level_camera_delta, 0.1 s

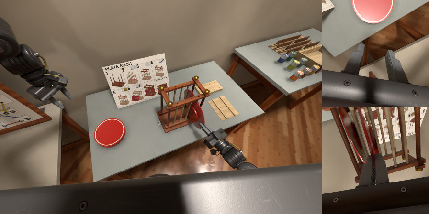R 229 648 317, -52 8 85, -85 -2 -52, 4. L -412 448 330, 0 100 0, -38 0 -92, 40. Base. Head -4 56. Camera 1580, 0 83 56, 100 0 0

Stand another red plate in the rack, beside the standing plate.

R485500536501500500497 L500500499 B500500500 E501500
